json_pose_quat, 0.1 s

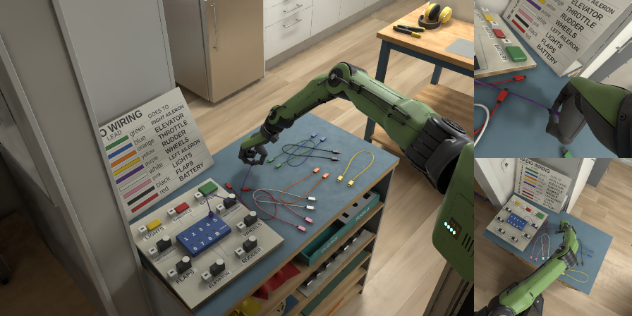R 287 -708 899, 2 14 -99, 77 -63 -7, 0, tips 17 36 105, 19 55 107, 6 44 69, -10 40 61. Base. Camera 692 373 1941, -23 -72 -66, -94 34 -4
{"arm": {"position": [0.287, -0.708, 0.899], "rotation": [0.060, -0.901, -0.427, -0.039], "gripper": 0.000, "thumb": [0.017, 0.036, 0.105], "index": [0.019, 0.055, 0.107], "middle": [0.006, 0.044, 0.069], "ring": [-0.010, 0.040, 0.061]}, "base": [0.000, 0.000, 0.000]}

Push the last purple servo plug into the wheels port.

{"arm": {"position": [0.287, -0.707, 0.911], "rotation": [0.088, -0.891, -0.442, -0.056], "thumb": [0.018, 0.039, 0.104], "index": [0.019, 0.052, 0.106], "middle": [0.006, 0.044, 0.066], "ring": [-0.010, 0.040, 0.059]}}
